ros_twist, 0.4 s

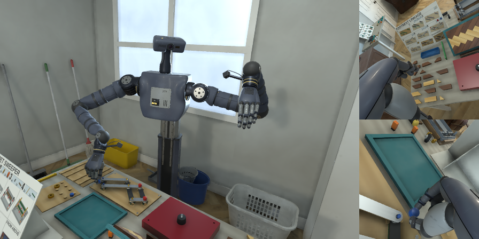R 457 -201 67, 1 0 -100, 98 17 0, 6, tips 15 32 124, 16 60 126, 6 45 64, -10 43 57, -22 41 52. L 408 454 470, 0 0 -100, -100 0 0, 96, tips 15 12 123, 21 -106 124, 4 -106 125, -13 -107 122, -28 -104 102. Base. Camera 1260 415 718, -92 -24 -30, -27 96 6

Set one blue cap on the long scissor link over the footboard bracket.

right_twist: {linear: {x: -0.036, y: 0.039, z: -0.016}, angular: {x: 0.01, y: -0.01, z: 0.08}}
right_gripper: {position: 0.000}
right_thumb: {thumb_x: 0.000, thumb_y: 0.000, thumb_z: 0.000}
right_index: {index_x: 0.000, index_y: 0.000, index_z: 0.000}
right_middle: {middle_x: -0.001, middle_y: 0.000, middle_z: 0.002}
right_ring: {ring_x: 0.000, ring_y: -0.003, ring_z: 0.003}
right_little: {little_x: 0.002, little_y: -0.001, little_z: 0.003}
left_twist: {linear: {x: 0.000, y: 0.000, z: 0.000}, angular: {x: 0.00, y: 0.00, z: 0.00}}
left_gripper: {position: 0.096}
left_thumb: {thumb_x: 0.000, thumb_y: 0.000, thumb_z: 0.000}
left_index: {index_x: 0.000, index_y: 0.000, index_z: 0.000}
left_middle: {middle_x: 0.000, middle_y: 0.000, middle_z: 0.000}
left_ring: {ring_x: 0.000, ring_y: 0.000, ring_z: 0.000}
left_little: {little_x: 0.000, little_y: 0.000, little_z: 0.000}
cmd_vel: {linear: {x: 0.000, y: 0.000}, angular: {z: 0.000}}
